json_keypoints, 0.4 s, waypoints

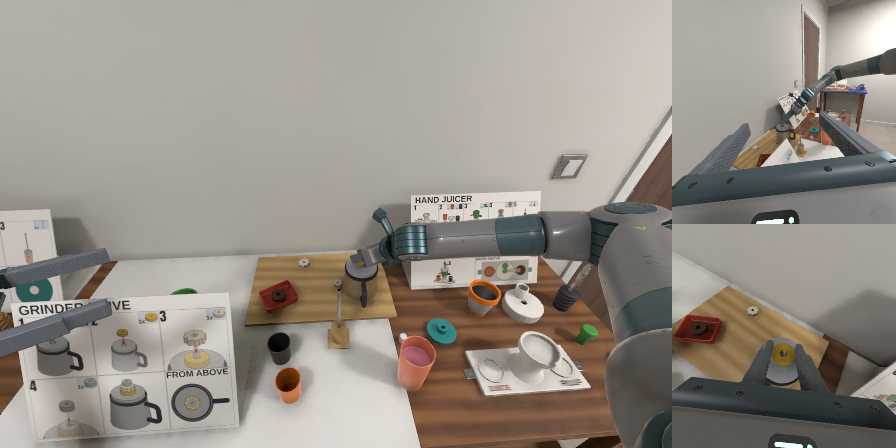R 701 -321 145, 69 11 -72, 15 -99 0, 40. L 541 197 401, 24 -97 -9, -97 -25 7, 128. Base. Camera 138 -32 727, 75 -28 -59, -35 -94 0
{"right": {"points": [618.3, -334.0, 231.3, 696.3, -291.6, 145.2, 705.6, -351.0, 145.3]}, "left": {"points": [511.8, 313.2, 412.4, 469.1, 179.0, 406.4, 612.1, 215.5, 395.9]}, "base": [0.0, 0.0, 0.000]}

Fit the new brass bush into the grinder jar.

{"right": {"points": [617.9, -333.5, 220.2, 698.9, -310.5, 134.1, 702.0, -330.4, 134.0]}, "left": {"points": [511.6, 313.4, 412.4, 468.8, 179.2, 406.4, 611.9, 215.7, 396.0]}, "base": [0.1, 0.2, 0.000]}
